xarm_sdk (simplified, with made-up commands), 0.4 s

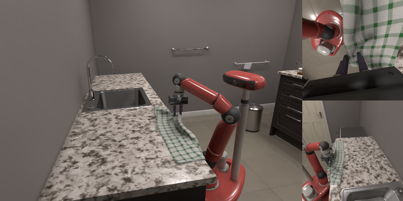R 131 -189 935, -4 -5 -100, 67 -74 1, 26. Camera 1134 317 1415, -77 -54 -33, -57 82 -3
arm.set_servo_cartesian([131.1, -188.9, 935.3, 179.7, 3.8, 42.4])
arm.set_gripper_position(203)

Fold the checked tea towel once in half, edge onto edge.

arm.set_servo_cartesian([130.4, -183.1, 967.0, 172.5, 4.2, 41.9])
